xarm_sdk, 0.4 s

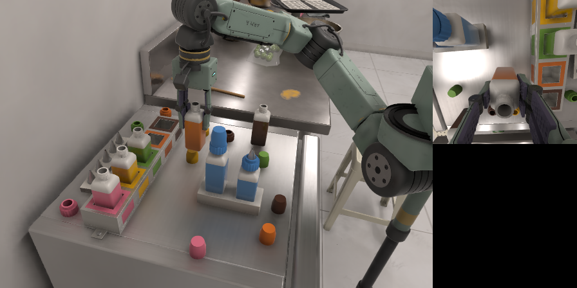R 667 -37 138, -2 0 -100, 100 -6 -2, 39. Base. Camera 466 581 538, 19 -79 -58, -96 -26 5
arm.set_servo_cartesian([667.1, -36.8, 137.6, -179.1, 0.0, 86.3])
arm.set_gripper_position(279)
base.move(0.0, 0.0, 0.0)

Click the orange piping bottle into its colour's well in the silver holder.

arm.set_servo_cartesian([763.6, -43.8, 147.7, -180.2, -0.1, 89.4])
arm.set_gripper_position(214)
base.move(0.0, 0.1, 0.0)
